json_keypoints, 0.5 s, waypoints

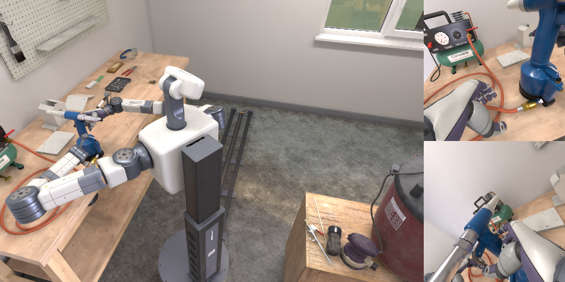R 606 223 216, -62 77 -17, 78 63 0, 45, tips 13 6 125, 16 90 126, 6 44 64, -10 41 58, -21 41 52. L 477 330 103, 24 -32 -92, -80 -61 0, 57, tips 15 -11 125, 21 -82 125, 4 -83 125, -13 -83 121, -27 -86 109. Base. Camera -683 461 1116, 56 -50 -66, -66 -75 1
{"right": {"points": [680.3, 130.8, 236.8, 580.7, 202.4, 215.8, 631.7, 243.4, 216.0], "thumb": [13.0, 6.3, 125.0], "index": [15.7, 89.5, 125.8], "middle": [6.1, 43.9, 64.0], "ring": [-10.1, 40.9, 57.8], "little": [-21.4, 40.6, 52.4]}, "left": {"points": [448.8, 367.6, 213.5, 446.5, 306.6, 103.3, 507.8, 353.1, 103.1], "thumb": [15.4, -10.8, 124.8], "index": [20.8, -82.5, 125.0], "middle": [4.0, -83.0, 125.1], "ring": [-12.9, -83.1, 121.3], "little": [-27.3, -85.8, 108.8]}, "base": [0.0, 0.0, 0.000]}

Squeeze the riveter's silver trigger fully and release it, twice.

{"right": {"points": [678.9, 130.4, 237.9, 571.9, 195.7, 217.2, 636.5, 248.4, 217.2], "thumb": [14.0, -10.6, 123.4], "index": [16.1, 103.4, 124.2], "middle": [6.1, 43.8, 69.9], "ring": [-10.2, 39.9, 61.7], "little": [-21.5, 39.7, 55.2]}, "left": {"points": [448.0, 367.2, 214.0, 445.9, 306.2, 103.8, 507.1, 352.7, 103.6], "thumb": [15.1, -10.5, 124.9], "index": [20.7, -83.0, 125.0], "middle": [4.0, -83.0, 124.9], "ring": [-12.8, -83.2, 121.3]}, "base": [0.1, -0.1, 0.000]}
